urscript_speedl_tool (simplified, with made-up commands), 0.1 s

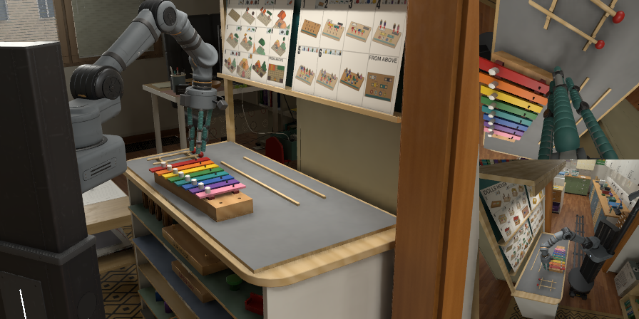R -160 499 1693, -12 99 -4, -15 2 99, 29. Base. Camera 586, -1 31 95, 100 4 0

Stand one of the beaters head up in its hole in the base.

speedl(in_tool([0.044, 0.206, 0.063, 0.09, 0.05, -0.71]), a=5)
rq_move(198)
set_base([0.000, 0.000, 0.00])
